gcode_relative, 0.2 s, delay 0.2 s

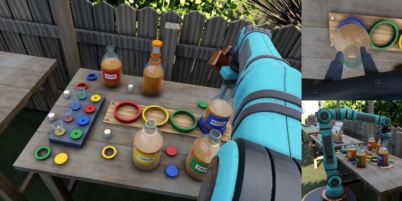R 468 -267 204, 0 0 -100, 1 100 0, 35. Camera -23 169 691, 70 -19 -69, -18 -98 9

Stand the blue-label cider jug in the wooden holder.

G91 G1 X0.2 Y0.1 Z2.8 A-0.2 B0.0 C0.0 S25.5
